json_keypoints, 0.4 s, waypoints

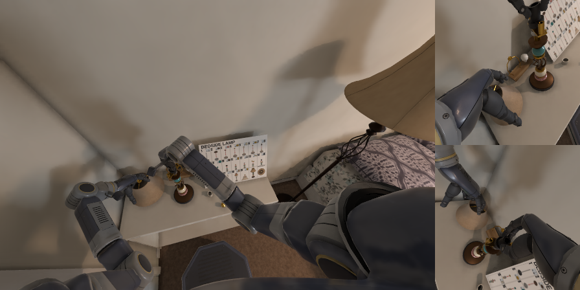R 491 109 335, 0 0 -100, 82 57 0, 14, tips 16 32 124, 24 61 125, 6 61 125, -10 42 56, -22 42 51. L 462 280 223, -9 -19 -98, -90 43 0, 96, tips 14 10 124, 24 -103 125, 6 -104 125, -10 -40 66, -22 -39 60. Base. Camera 109 -16 901, 62 -15 -77, -23 -97 0
{"right": {"points": [490.6, 109.3, 454.6, 476.4, 99.1, 334.6, 504.7, 118.9, 334.6], "thumb": [15.7, 31.8, 124.3], "index": [23.8, 61.3, 125.3], "middle": [6.2, 61.1, 125.1], "ring": [-10.3, 42.2, 55.8], "little": [-21.8, 41.5, 51.0]}, "left": {"points": [472.9, 302.9, 340.7, 409.7, 304.8, 223.3, 514.7, 255.5, 223.3], "thumb": [14.5, 9.6, 123.8], "index": [24.0, -103.0, 124.8], "middle": [6.1, -103.6, 125.2], "ring": [-10.1, -40.0, 65.9], "little": [-21.6, -39.0, 59.7]}, "base": [0.0, 0.0, 0.000]}

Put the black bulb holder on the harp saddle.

{"right": {"points": [490.4, 109.4, 452.0, 482.0, 103.3, 332.0, 498.8, 115.0, 332.0], "thumb": [16.2, 43.5, 121.1], "index": [22.8, 56.0, 124.1], "middle": [5.9, 56.1, 123.4], "ring": [-10.1, 42.1, 55.8], "little": [-21.3, 41.1, 51.8]}, "left": {"points": [472.9, 302.6, 340.8, 409.7, 304.6, 223.5, 514.7, 255.2, 223.5], "thumb": [14.6, 9.1, 124.7], "index": [24.1, -103.0, 124.8], "middle": [6.1, -103.6, 125.9], "ring": [-10.2, -40.3, 65.2], "little": [-21.1, -39.0, 59.0]}, "base": [-0.7, 0.5, 0.000]}
